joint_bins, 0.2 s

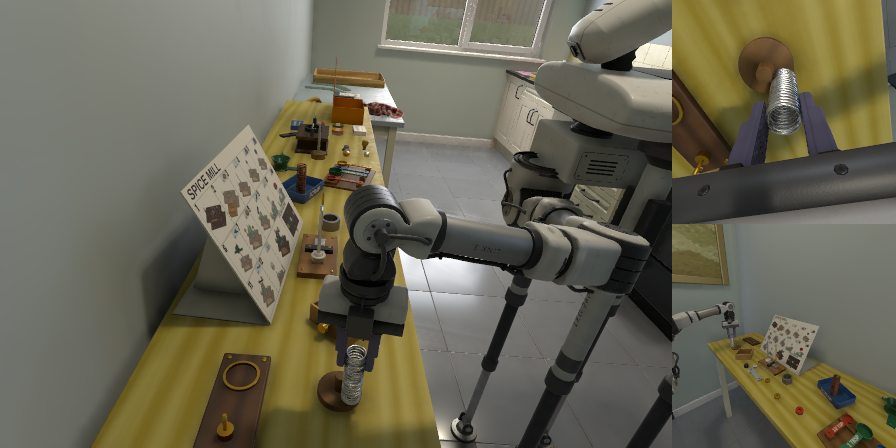R joints -88 102 82 77 80 101 -74, 625 444 958, -1 0 -100, -99 11 1, 29. Torso joints 547. Camera 664 874 1402, 1 -88 -48, -99 -6 8

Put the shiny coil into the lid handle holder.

131 135 124 121 124 134 131 0 128
